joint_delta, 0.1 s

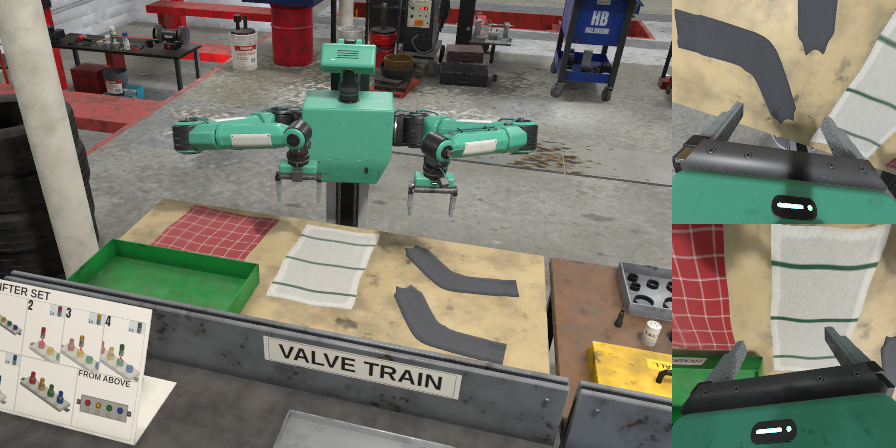R joints 104 39 -84 115 -74 98 -102, 484 -136 212, 0 0 -100, 0 100 0, 110. L joints 110 52 -94 106 105 -98 55, 550 264 218, 0 0 -100, 0 -100 0, 110. Torso joints 542. Base. Camera 2092 55 1094, -86 -4 -52, -5 100 1

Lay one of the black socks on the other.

R501501500502501500501500 L501500501502501500501500 B533544498
